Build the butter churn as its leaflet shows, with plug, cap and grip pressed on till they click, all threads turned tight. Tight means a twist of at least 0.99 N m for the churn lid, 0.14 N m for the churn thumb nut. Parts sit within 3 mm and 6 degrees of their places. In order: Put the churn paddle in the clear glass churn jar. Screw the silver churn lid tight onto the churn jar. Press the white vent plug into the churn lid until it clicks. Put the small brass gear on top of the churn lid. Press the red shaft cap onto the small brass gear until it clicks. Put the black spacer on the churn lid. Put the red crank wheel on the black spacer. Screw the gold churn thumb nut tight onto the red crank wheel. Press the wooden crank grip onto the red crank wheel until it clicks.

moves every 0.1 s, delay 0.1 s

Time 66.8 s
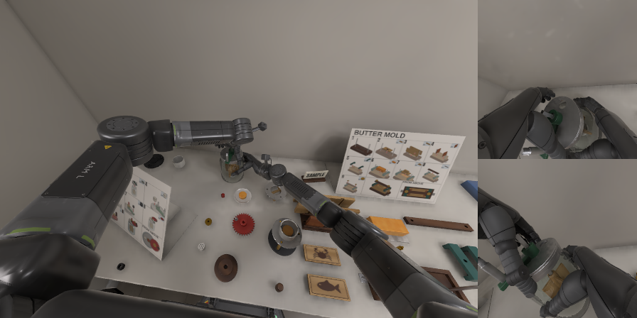C546 R490642379407538501500499600096t515492624i521615618m504614622r488611619l472607599e572608288 L488625380500600500552500415096t516521618i521385619m504384620r487384616l472387596e431560323 E507546

L500499500
hold
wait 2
Lt500495503i500505503m500506503r500504503l500505503
hold
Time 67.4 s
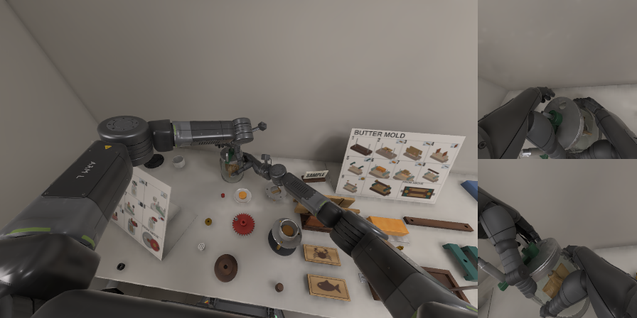C546 R490642379407537501500499600096t515492624i521615618m504614622r488611619l472607599e572608288 L488625380500600500552500415096t515521618i521386619m504385621r487385616l472389597e431560323 E507546

Li500505503m500506503r500504503l500504503
Lt500495503i500505503m500505503r500505503l500505504
Li500505503m500505502r500505503
Lt500495502i500506502m500505501r500506502l500505503
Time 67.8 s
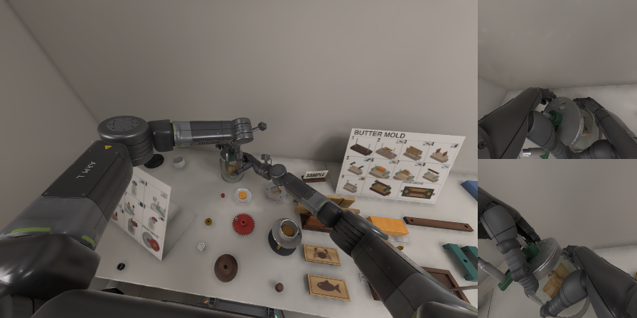C546 R490642379407537501500499600096t515492624i521615618m504614622r488611619l472607599e572608288 L488625380500600500552500415096t515515622i521391623m504392625r487390620l472394601e431560323 E507546

Lt500494502i500505502m500505500r500506501l500503502
Li500499500m500505500r500505500
Lt500501500i500497499m500505500r500505500
Rm500479503r501487504 Lt500494502i500503501m500502501r500504500l500503501
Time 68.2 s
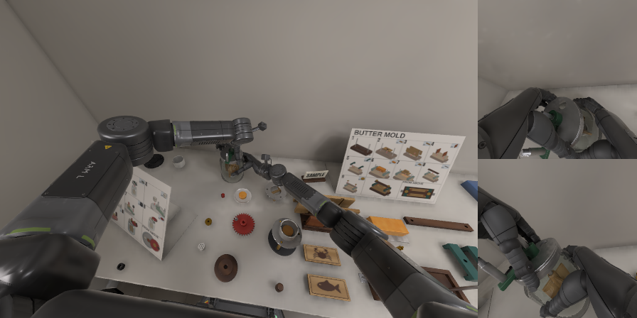C546 R490642379407538501500499600096t515492624i521615618m504614622r488611619l472607599e572608288 L488625380500600500552500415096t515512623i521394624m504398625r488399622l472398604e431560323 E507546

Lt501471504i500515504m500508501
Lt502449501i499526504m500514500l500502501
Lt502441497i499530504m500517500
L500500499t502439496i499534504m501520499r500501500
Rr501486504 Lm501520499r500504500l501503501
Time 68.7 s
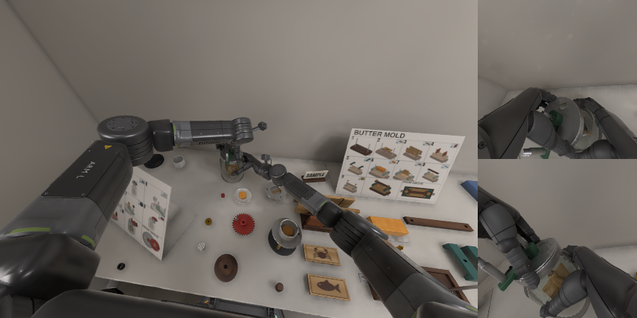C546 R490642379407538501500499600096t515492624i521614618m504613622r488611619l472607599e572608288 L488625380500600500552500415096t515508624i520396625m503399626r488400622l472401605e431560324 E507546

hold
Ll500502501
L500501500499502500500r500508501
Rr500488503 L500501500499515500500
L500502500500531500500
